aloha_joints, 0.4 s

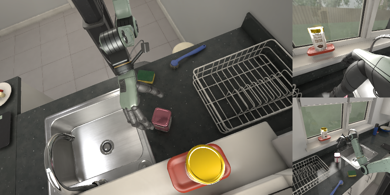R joints 94 30 103 10 -83 41, 119 -696 273, 52 -30 -80, -48 -88 1, 104, tips 19 -6 149, 27 117 150, 5 117 150, -16 118 145. Torso joints 768. Camera 149 -901 813, -8 43 -90, 97 -16 -17
[1.636, 0.529, 1.790, 0.173, -1.451, 0.715, 0.90, 0.019, -0.006, 0.149, 0.027, 0.117, 0.150, 0.005, 0.117, 0.150, -0.016, 0.118, 0.145, 0.768]

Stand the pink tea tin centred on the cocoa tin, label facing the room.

[1.674, 0.351, 1.783, 0.207, -1.282, 0.663, 0.90, 0.019, -0.006, 0.149, 0.027, 0.117, 0.150, 0.005, 0.117, 0.150, -0.016, 0.117, 0.145, 0.768]
